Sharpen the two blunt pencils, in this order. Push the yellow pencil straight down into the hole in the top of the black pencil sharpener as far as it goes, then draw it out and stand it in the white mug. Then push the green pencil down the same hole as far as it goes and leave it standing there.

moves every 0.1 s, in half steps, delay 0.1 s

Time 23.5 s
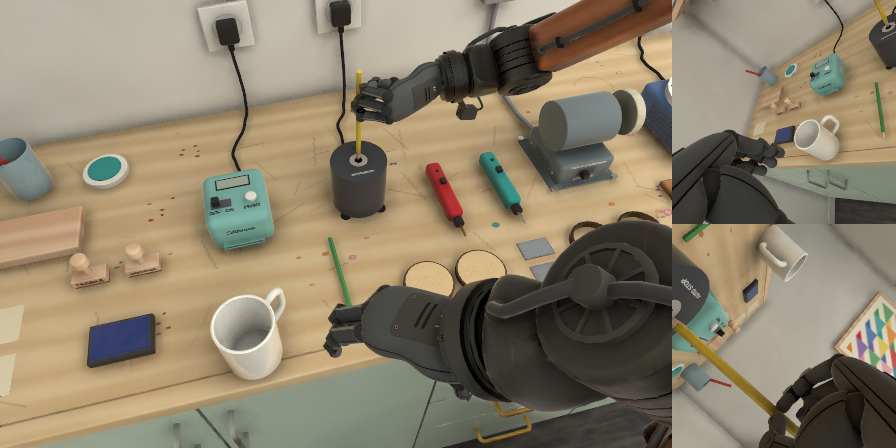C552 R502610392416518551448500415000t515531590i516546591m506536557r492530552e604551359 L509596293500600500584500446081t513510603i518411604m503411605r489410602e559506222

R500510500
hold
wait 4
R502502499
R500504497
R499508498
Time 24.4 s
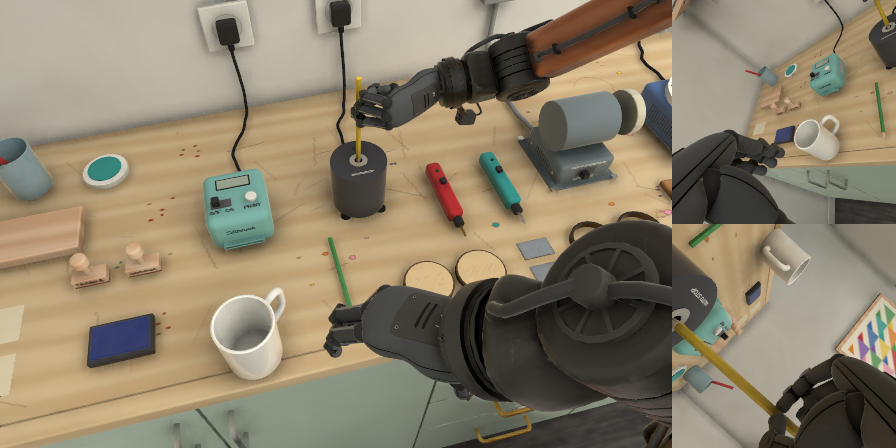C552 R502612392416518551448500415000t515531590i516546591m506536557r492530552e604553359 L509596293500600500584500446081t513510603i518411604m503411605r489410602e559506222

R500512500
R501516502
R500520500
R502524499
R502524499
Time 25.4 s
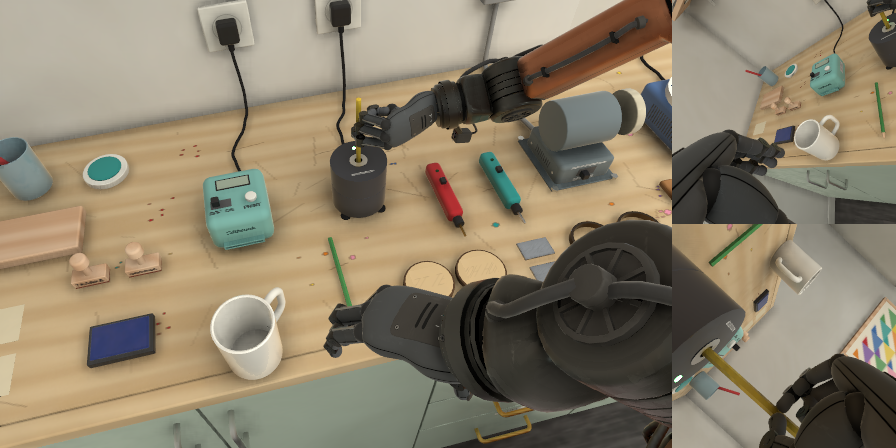C552 R502620392416518551448500415000t514531590i516546591m506536557r492530552e602559361 L509596293500600500584500446081t513510603i518411604m503411605r489410602e559506222

hold
hold
hold
hold
hold
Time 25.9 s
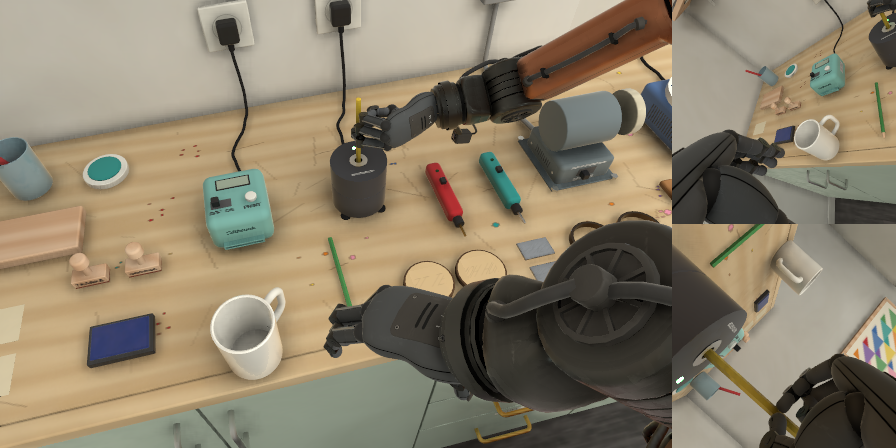C552 R502621392416518551448500415000t514531590i516546591m506536557r492530552e602559361 L509596293500600500584500446081t513510603i518411604m503411605r489410602e559506222

hold
hold
hold
hold
hold
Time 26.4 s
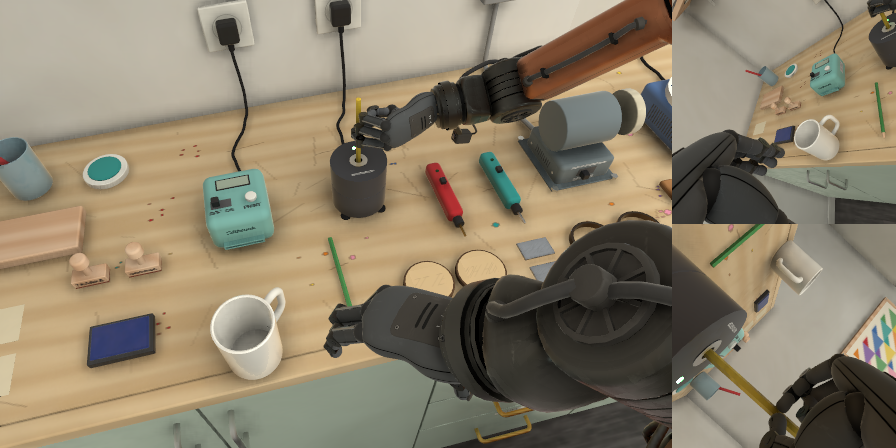C552 R502621392416518551448500415000t514531590i516546591m506536557r492530552e602559361 L509596293500600500584500446081t513510603i518411604m503411605r489410602e559506222

hold
hold
hold
hold
hold
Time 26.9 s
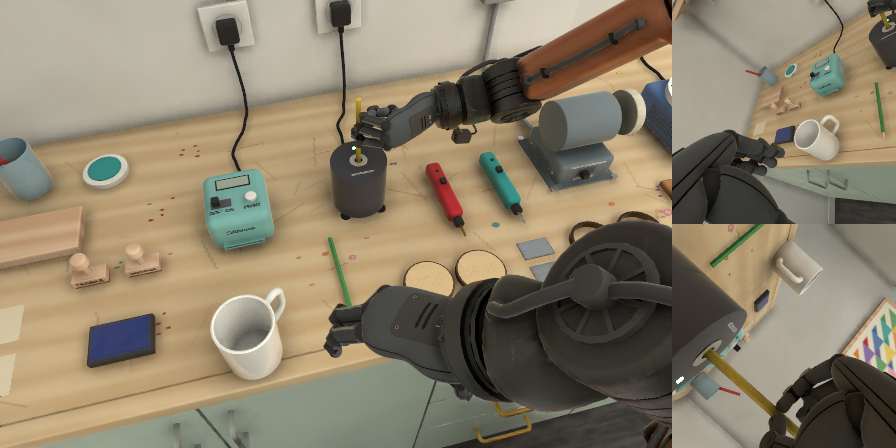C552 R502621392416518551448500415000t514531590i516546591m506536557r492530552e602559361 L509596293500600500584500446081t513510603i518411604m503411605r489410602e559506222

hold
hold
hold
R502500499
hold
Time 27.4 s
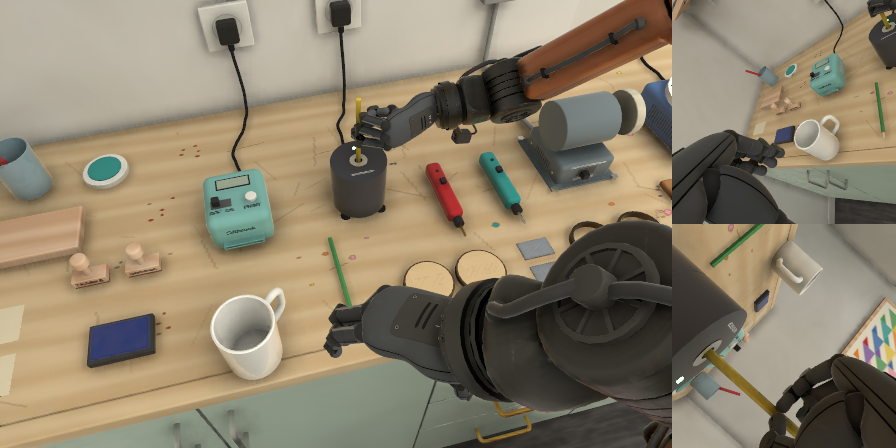C552 R502621392416518551448500415000t514531590i516546591m506536557r492530552e602559361 L509596293500600500584500446081t513510603i518411604m503411605r489410602e559506222

R500500500
hold
hold
hold
hold
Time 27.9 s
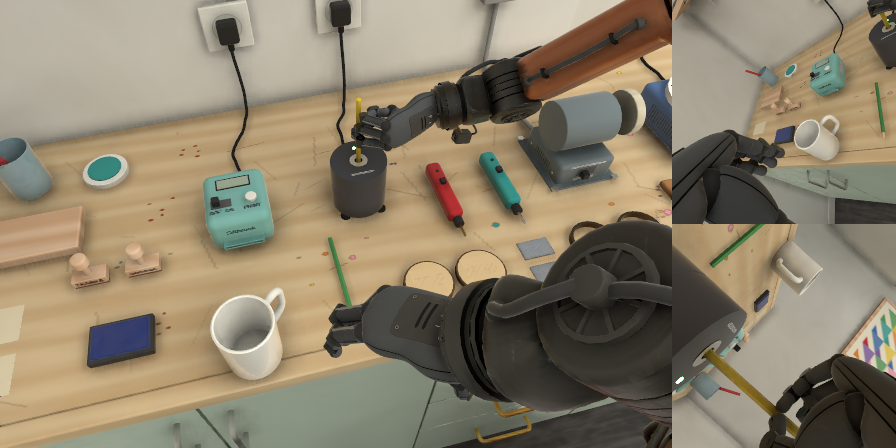C552 R502621392416518551448500415000t514531590i516546591m506536557r492530552e602559361 L509596293500600500584500446081t513510603i518411604m503411605r489410602e559506222

hold
hold
hold
hold
hold
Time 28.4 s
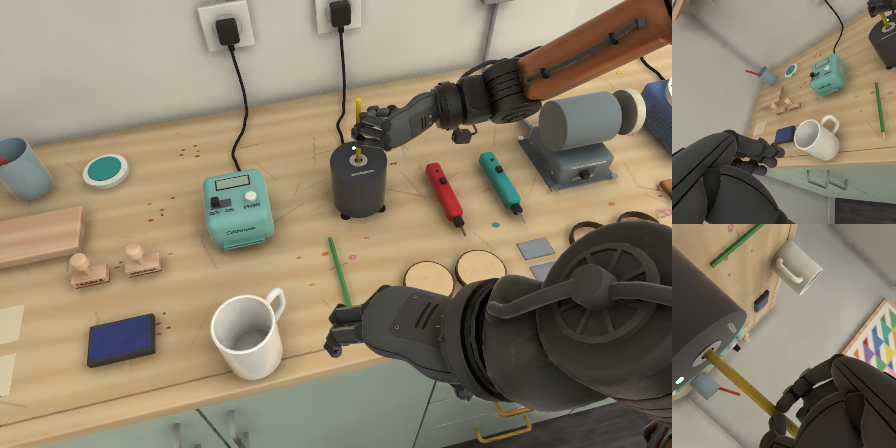C552 R502621392416518551448500415000t514531590i516546591m506536557r492530552e602559361 L509596293500600500584500446081t513510603i518411604m503411605r489410602e559506222

hold
hold
hold
hold
hold
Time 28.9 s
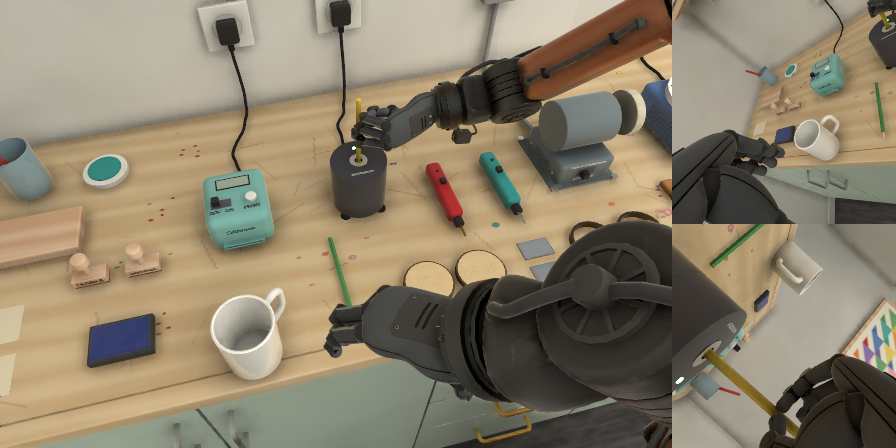C552 R502621392416518551448500415000t514531590i516546591m506536557r492530552e602559361 L509596293500600500584500446081t513510603i518411604m503411605r489410602e559506222

hold
hold
hold
hold
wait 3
R500480500
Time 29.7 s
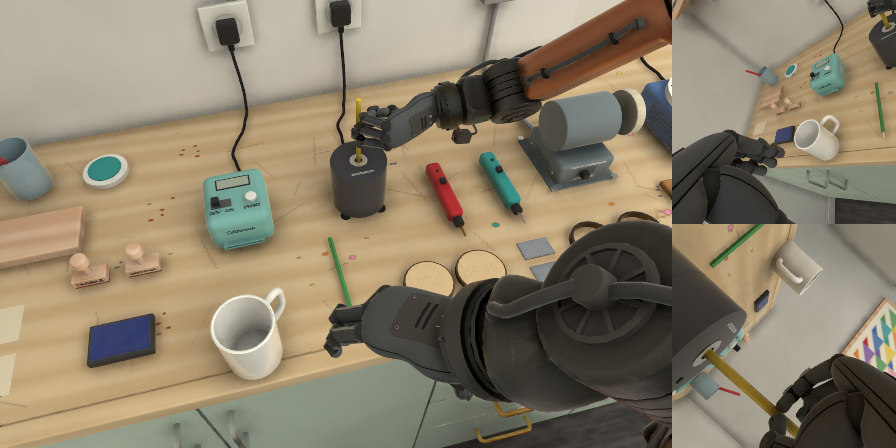C552 R502621392416518551448500415000t514531590i516546591m506536557r492530552e602559361 L509596293500600500584500446081t513510603i518411604m503411605r489410602e559506222

R500460500
R500446500
R500442497
R499430496
R494424489
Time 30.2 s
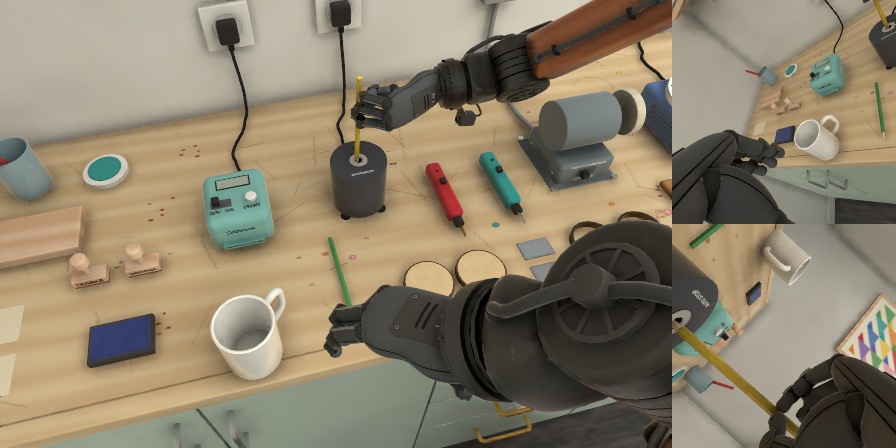C552 R502610392416518551448500415000t514531590i516546591m506536557r492530552e604552359 L509596293500600500584500446081t513510603i518411604m503411605r489410602e559506222

R477442462498498497500
R458468431496494495500
R447486417498494494500
R446496412498494494500
R447500410496494495500
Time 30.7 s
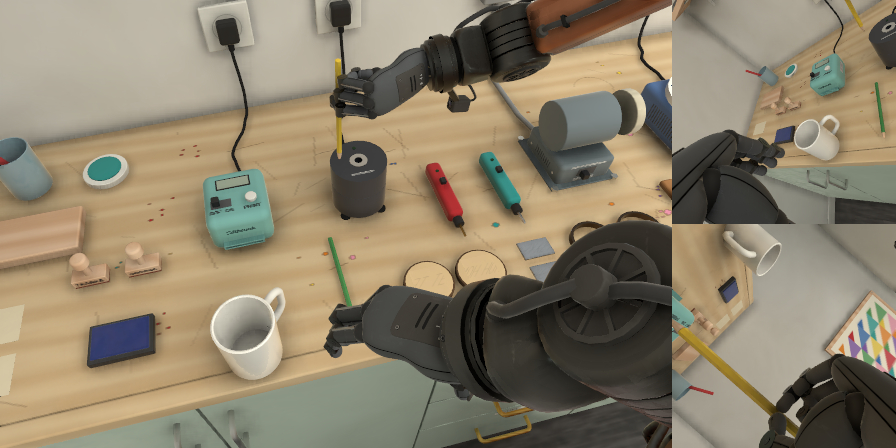C552 R494598379415522548451500413000t515531590i516546591m506536557r492530552e602542353 L509596293500600500584500446081t513510603i518411604m503411605r489410602e559506222

R448500411498494494500
R446500412498492494500
R446500412498492494500
R448500411497494492500
R449498413497494492500
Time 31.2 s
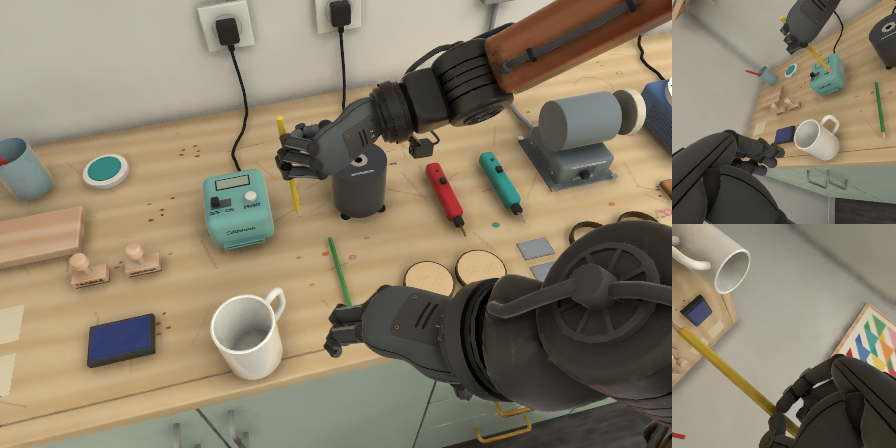C552 R479598354413528542457501410000t515531590i516546591m506536557r492530552e591542345 L509596293500600500584500446081t513510603i518411604m503411605r489410602e559506222

R448500411496494495500
R446502412496494495500
R450506417498494494500
R456514428499494496500
R474526454
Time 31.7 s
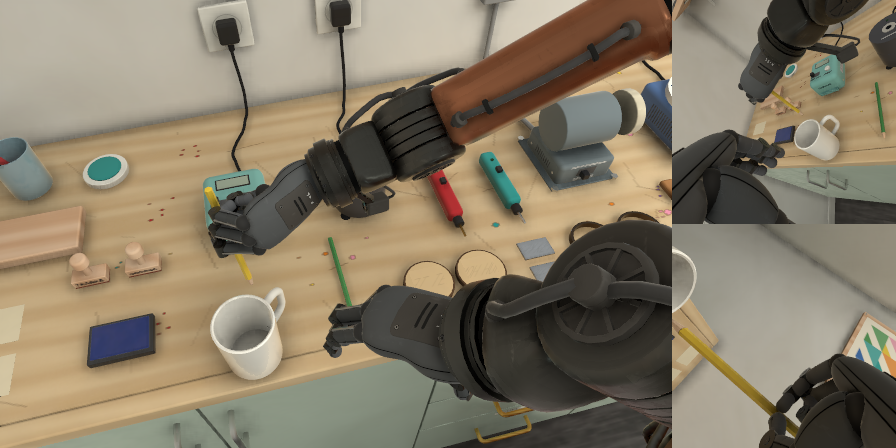C552 R464599330413534536462500408000t515531590i516546591m506536557r492530552e580545335 L509596293500600500584500446081t513510603i518411604m503411605r489410602e559506222

R490532480499498498500
R498520497
R500506500
hold
hold
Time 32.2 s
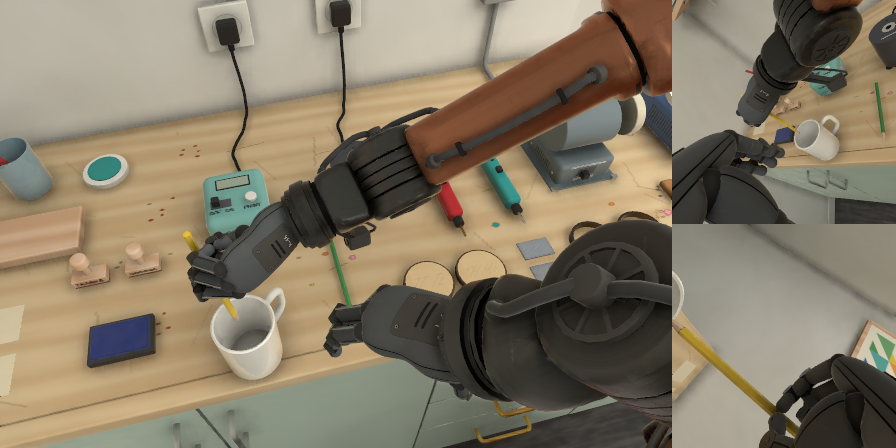C552 R460605324413536534464500407000t515531590i516546591m506536557r492530552e575550332 L509596293500600500584500446081t513510603i518411604m503411605r489410602e559506222

hold
hold
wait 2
R505512503
R509528508
R505544509499500496500
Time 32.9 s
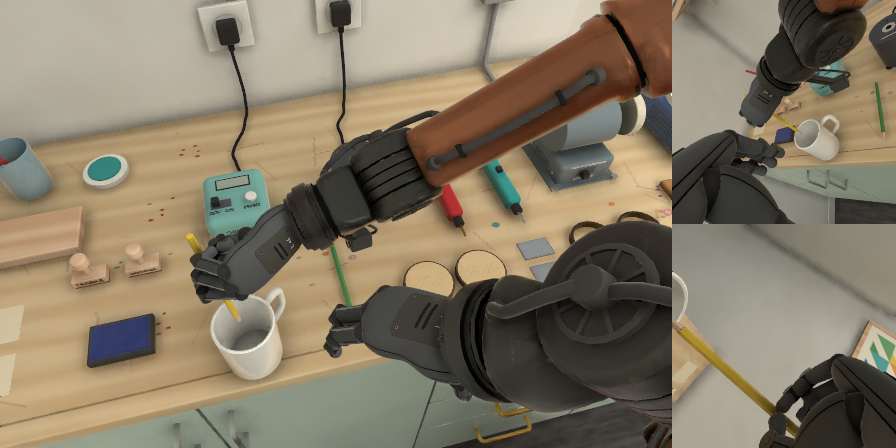C552 R461608324413535534464500407000t515531590i516546591m506536557r492530552e575551333 L509596293500600500584500446081t513510603i518411604m503411605r489410602e559506222

R498554507495500491500
R492560506496500488500
R488560504494502487500
R487556503494502487500
R490552503496500488500
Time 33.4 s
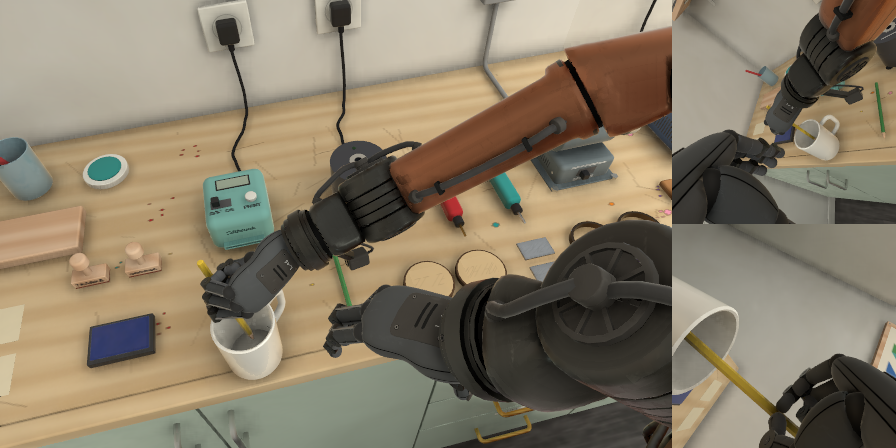C552 R459623326417545533463500407000t515531590i516546591m506536557r492530552e571559332 L509596293500600500584500446081t513510603i518411604m503411605r489410602e559506222

R492544503497500490500
R494536502498500494500
R498528501498500497500
R501520502
R500510500
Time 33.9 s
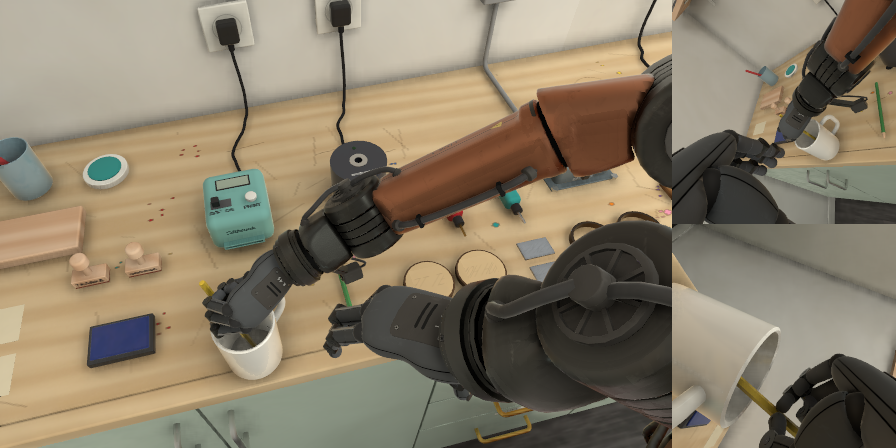C552 R457634327420552531463500407000t515531590i516546591m506536557r492530552e567568328 L509596293500600500584500446081t513510603i518411604m503411605r489410602e559506222

R500502500
hold
hold
Rt500501499i500499499
Rt501500500i500499500
Rt500498500i500502500
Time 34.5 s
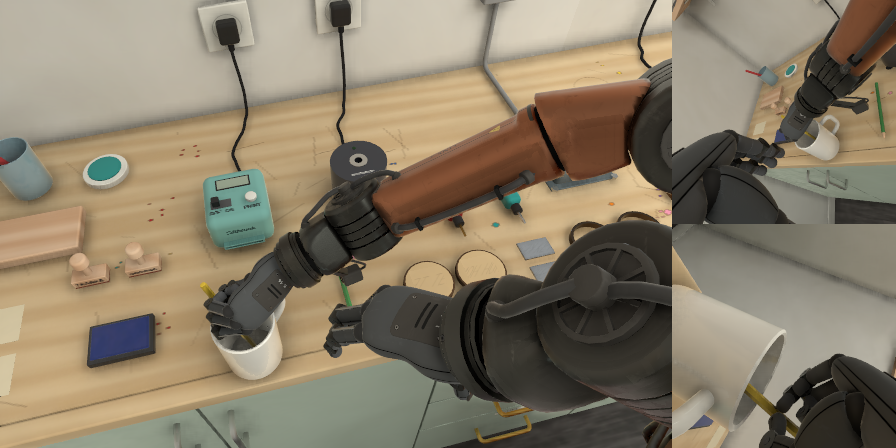C552 R457634327420552531463499407000t514531590i516546591m506536557r492530552e566569328 L509596293500600500584500446081t513510603i518411604m503411605r489410602e559506222

Rt500495500i500505500
Rt499494500i499507500m500500501r500501501
Rt500496501m500500503r500502502
Rm500500504r500503502
Rm500500504r500502502
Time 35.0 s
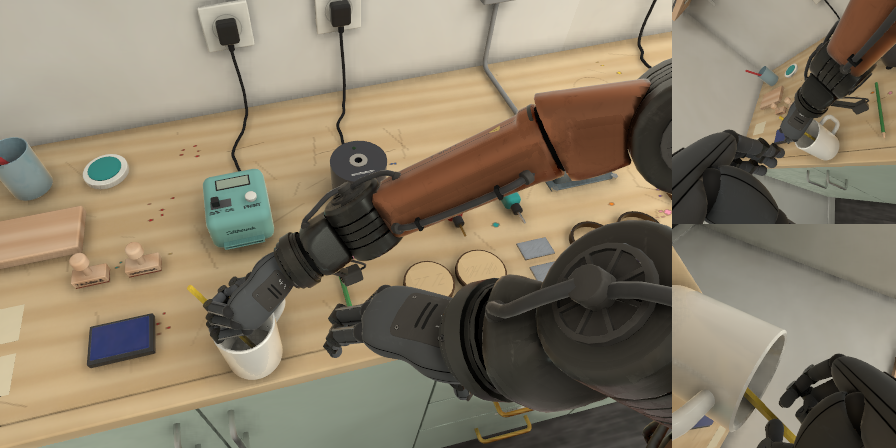C552 R457635327420552531463499407007t514525590i515553591m506536558r492531554e566569328 L509596293500600500584500446081t513510603i518411604m503411605r489410602e559506222

Ri500501500r500502501
Rr500501501
Rm499500501
hold
R506494498
R516486495
R525470490
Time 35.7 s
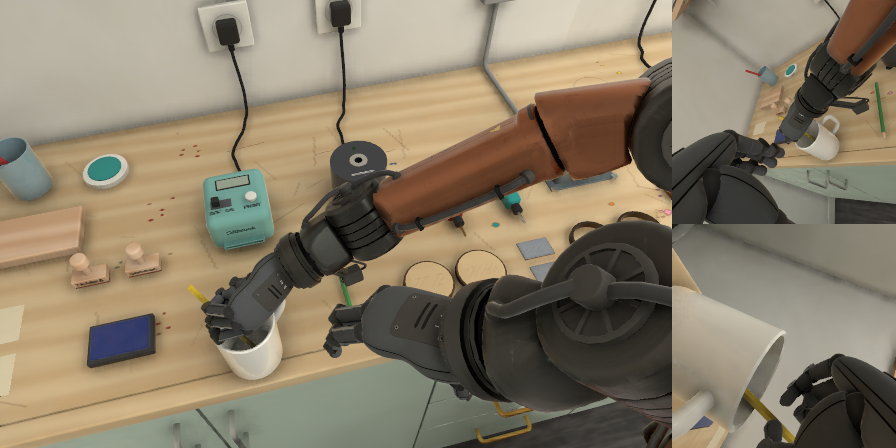C552 R458634326420552531463500407008t515525591i515554591m505536562r492534555e568567329 L509596293500600500584500446081t513510603i518411604m503411605r489410602e559506222

R533452487
R536446494496504495500e533440525
R537456511490512490500
R534468527484518487500
R530476535481520482500
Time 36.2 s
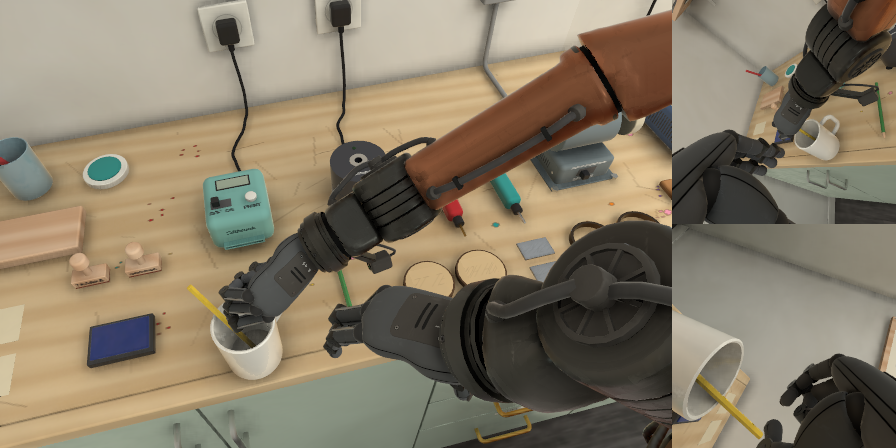C552 R468623327425557533457497410008t515525591i515554591m505536562r492534555e576552335 L509596293500600500584500446081t513510603i518411604m503411605r489410602e559506222

R527480537480522480500
R527482537479522483500
R527486537479522483500
R527490537480522480500
R526498536480524480500
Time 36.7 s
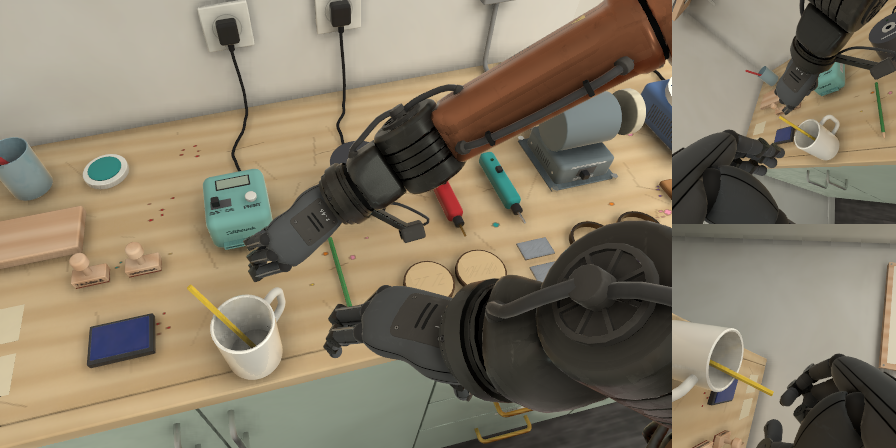C552 R475619336441573534440489420008t515525591i515554591m505536562r492534555e579544334 L509596293500600500584500446081t513510603i518411604m503411605r489410602e559506222

R524504534478524482500
R524512534478524482500
R523518535481522482500
R522524534481522482500
R522528531478524482500
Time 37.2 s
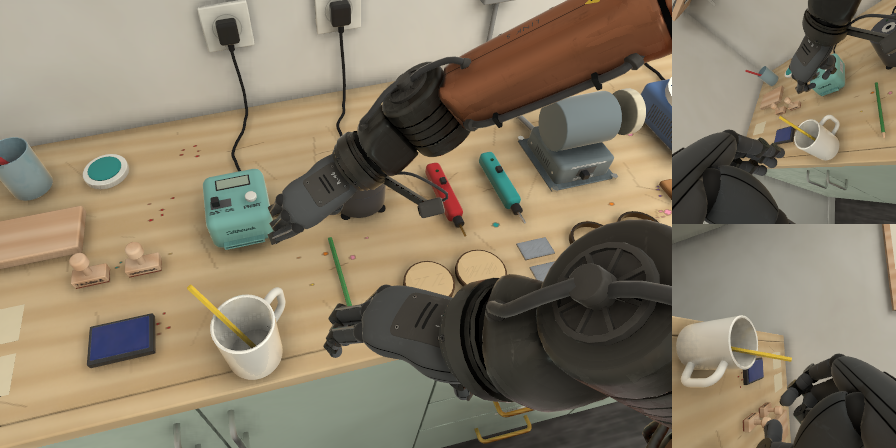C552 R483622347464589528421487440008t515525591i515554591m505536562r492534555e577542328 L509596293500600500584500446081t513510603i518411604m503411605r489410602e559506222

R522528531478524482500
R522528534481522482500
R522528534481522482500
R522530534479524483500
R522528534479522483500
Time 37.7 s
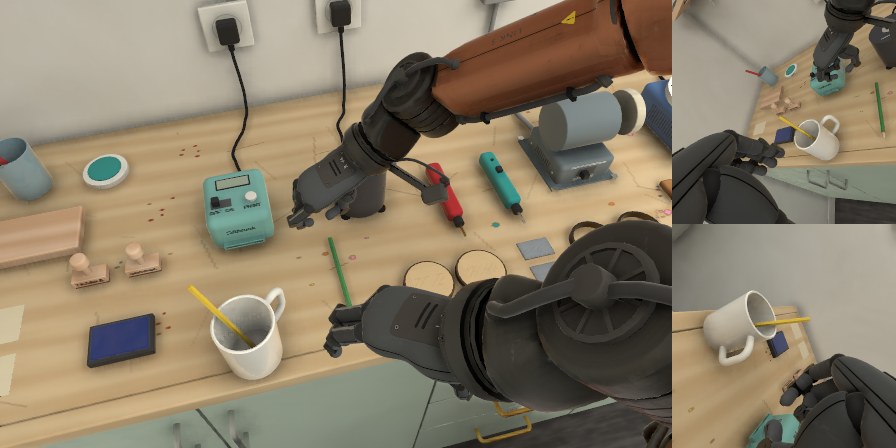C552 R489630355484597516409492459008t515525591i515554591m505536562r492534555e574546326 L509596293500600500584500446081t513510603i518411604m503411605r489410602e559506222

R520526532481520482500
R518522526483518485500
R515516519487514490500
R509510511493508495500
R504504505499504498500
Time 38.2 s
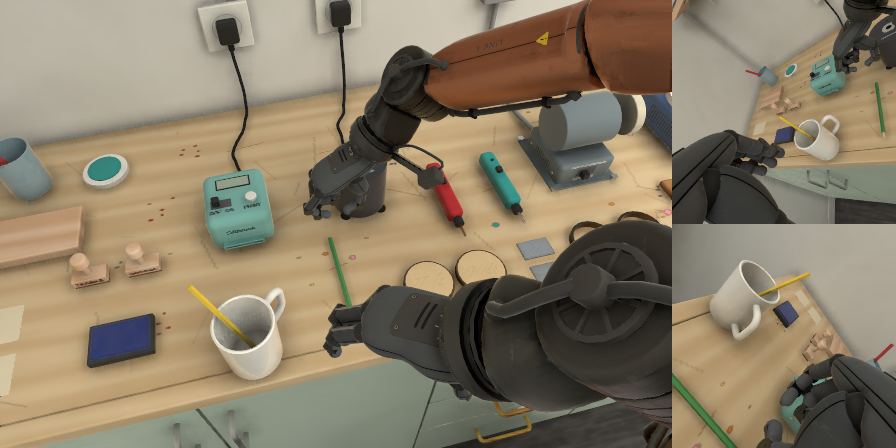C552 R495636362499600501403499476008t515525591i515554591m505536562r492534555e571554328 L509596293500600500584500446081t513510603i518411604m503411605r489410602e559506222

hold
hold
R499522498
R496548498
R495574497
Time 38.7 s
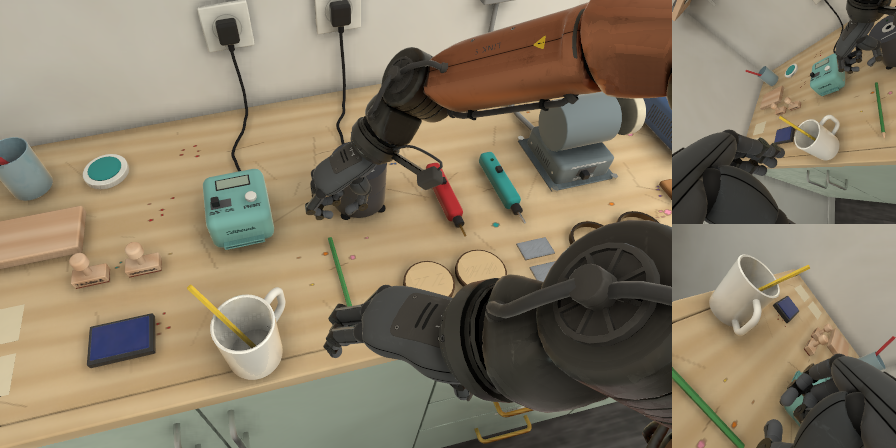C552 R495640362500600500402500478008t515525591i515554591m505536562r492534555e570558329 L509595293500600500584500446081t513510603i518411604m503411605r489410602e559506222

R495588497
R498582497
R499564498
R500546500
R500532500
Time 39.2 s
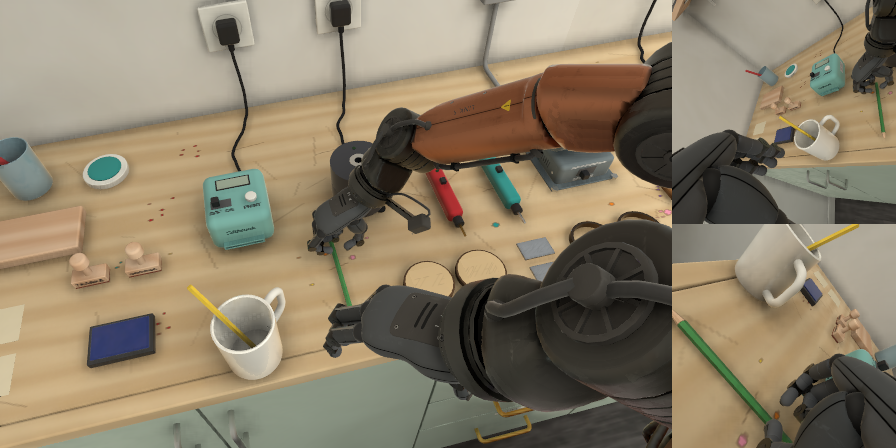C552 R494659362500600500402500478008t515525591i515554591m505536562r492534555e568571331 L509596293500600500584500446081t513510603i518411604m503411605r489410602e559506222

R500516500
hold
hold
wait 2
R502502499
R502506499
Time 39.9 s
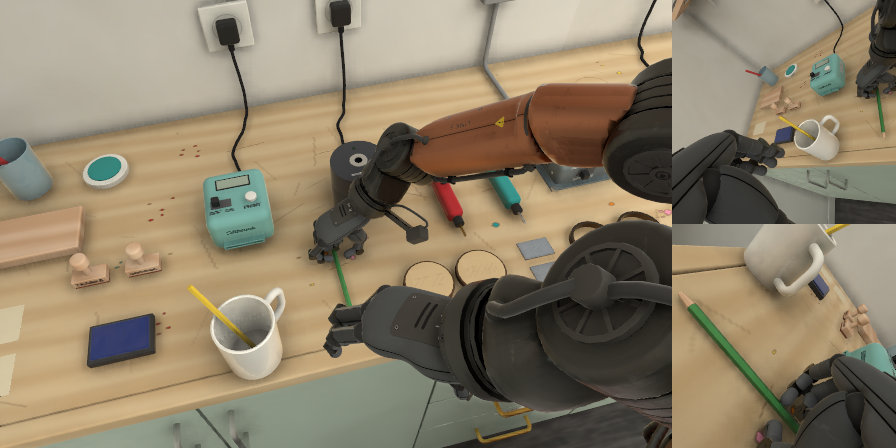C552 R494664362500600500402500478008t515525591i515554591m505536562r492534555e568575332 L509596293500600500584500446081t513510603i518411604m503411605r489410602e559506222

hold
Ri500500501
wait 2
Rt500505500i500496501
hold
Ri500495500
Ri500495500
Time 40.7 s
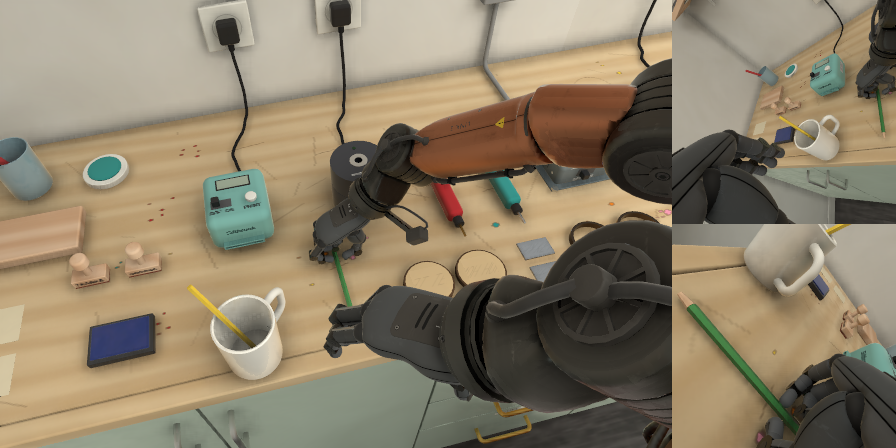C552 R494664362499600500402499478003t515528590i515551591m505536562r492534555e568575332 L509596293500600500584500446081t513510603i518411604m503411605r489410602e559506222

Rt500502500i501495500
hold
Rt500498500i500500501
Rt500501499i500498499m500500499r500500499
Rt500503498i500497498m501500497r500500497
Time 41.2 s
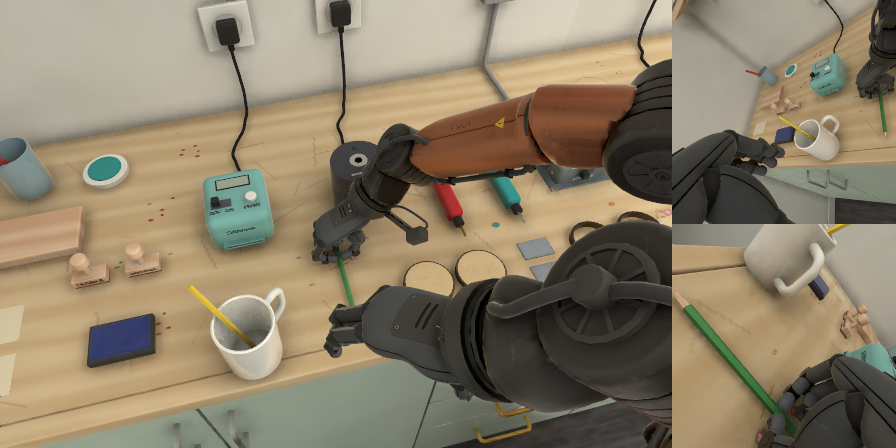C552 R494664362499600500402500478000t515529590i516547591m505536562r492534555e568575332 L509596293500600500584500446081t513510603i518411604m503411605r489410602e559506222

hold
Rm500500497
Rm500500497r500500498
Rr500500498
Rm500500497r500500498
Rr500500498
Rr500499499
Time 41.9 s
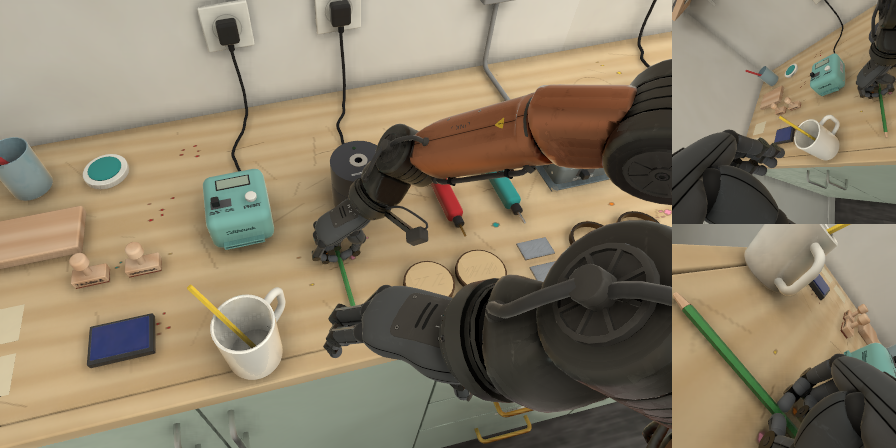C552 R494664362500600500402500478000t515530590i516547590m506536556r492534551e568575332 L509596293500600500584500446081t513510603i518411604m503411605r489410602e559506222

hold
hold
hold
Rr500499501
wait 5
R501490502
R501474502
R500452500r500499501e504460499
